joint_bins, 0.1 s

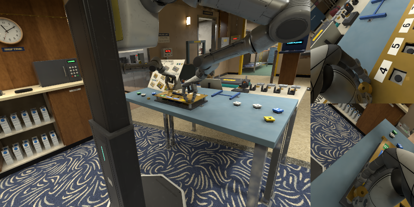R joints 40 58 -90 131 49 -37 -15, 337 -119 913, -1 -1 -100, -15 99 -1, 16, tips 16 34 134, 26 64 135, 7 67 135, -11 45 61. L joints 11 42 -48 119 18 -59 29, 498 175 913, 0 2 -100, -85 53 1, 15, tips 16 -34 134, 27 -65 136, 5 -65 135, -11 -46 60. Torso joints 918. Base. Camera -352 -622 1196, 61 72 -33, 74 -66 -9

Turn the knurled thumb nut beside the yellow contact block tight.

99 121 148 130 91 113 165 2 128 128 128 128 128 128 128 128 128 128 128 128 150 142 110 123 173 145 82 0 128 128 128 128 128 128 128 128 128 128 128 128 128 128 128 128
